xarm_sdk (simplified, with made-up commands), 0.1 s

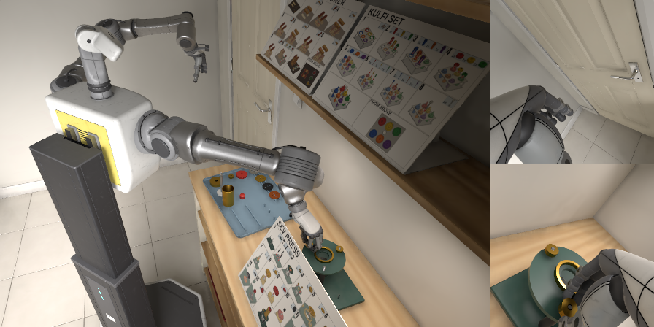R 283 -645 117, -1 0 -100, -38 -92 0, 22, tips 15 31 134, 26 69 135, 7 69 135, -11 43 71. L 661 82 488, 0 0 -100, -94 -35 0, 104, tips 9 10 133, 25 -112 135, 6 -113 135, -11 -113 131. Base. Camera -555 -843 1083, 70 39 -59, 49 -87 1
right.set_servo_cartesian([283.1, -645.5, 117.5, 179.9, 0.3, -22.5])
right.set_gripper_position(179)
right.move_thumb(15.4, 31.1, 134.1)
right.move_index(25.7, 68.9, 135.3)
right.move_middle(7.2, 69.4, 135.1)
right.move_ring(-10.6, 43.5, 70.9)
left.set_servo_cartesian([661.1, 81.8, 488.3, 180.0, 0.1, -69.8])
left.set_gripper_position(850)
left.move_thumb(8.8, 9.9, 133.1)
left.move_index(24.9, -112.5, 134.8)
left.move_middle(6.5, -112.6, 135.3)
left.move_ring(-11.4, -113.2, 131.3)
base.move(0.0, 0.0, 0.0)

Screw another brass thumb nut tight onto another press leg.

right.set_servo_cartesian([283.4, -645.9, 117.3, 179.9, 0.1, -24.0])
right.set_gripper_position(56)
right.move_thumb(15.3, 34.0, 133.2)
right.move_index(25.6, 66.3, 135.3)
right.move_middle(7.2, 68.1, 134.8)
right.move_ring(-10.6, 43.5, 71.0)
left.set_servo_cartesian([661.4, 81.9, 488.2, 179.9, 0.1, -69.8])
base.move(0.0, 0.1, 0.0)
